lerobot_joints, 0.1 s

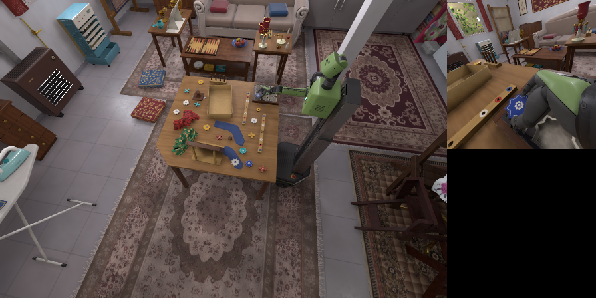R joints -11 31 101 -39 97, 511 -349 62, 62 35 -70, 50 -87 0, 33, tips 15 13 124, 15 77 125, 7 45 63, -10 43 56. Torso joints 723. Base. Camera 383 1119 1482, 17 -46 -87, -95 -31 -3
{"j1.pos": -10.6, "j2.pos": 31.0, "j3.pos": 101.0, "j4.pos": -38.9, "j5.pos": 97.0, "grip.pos": 35, "thumb_x.pos": 14.9, "thumb_y.pos": 12.6, "thumb_z.pos": 124.2, "index_x.pos": 15.1, "index_y.pos": 77.0, "index_z.pos": 125.2, "middle_x.pos": 6.5, "middle_y.pos": 44.6, "middle_z.pos": 63.0, "ring_x.pos": -9.8, "ring_y.pos": 43.1, "ring_z.pos": 55.9, "t1.pos": 723.2, "forward.pos": 0.0, "left.pos": 0.0, "turn_left.pos": 0.0}

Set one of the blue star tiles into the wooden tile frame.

{"j1.pos": -10.3, "j2.pos": 30.8, "j3.pos": 100.0, "j4.pos": -38.6, "j5.pos": 96.9, "grip.pos": 19, "thumb_x.pos": 16.0, "thumb_y.pos": 30.8, "thumb_z.pos": 122.2, "index_x.pos": 17.0, "index_y.pos": 59.3, "index_z.pos": 121.7, "middle_x.pos": 6.6, "middle_y.pos": 44.1, "middle_z.pos": 63.6, "ring_x.pos": -9.8, "ring_y.pos": 42.7, "ring_z.pos": 55.9, "t1.pos": 723.2, "forward.pos": 0.0, "left.pos": 0.0, "turn_left.pos": 0.0}
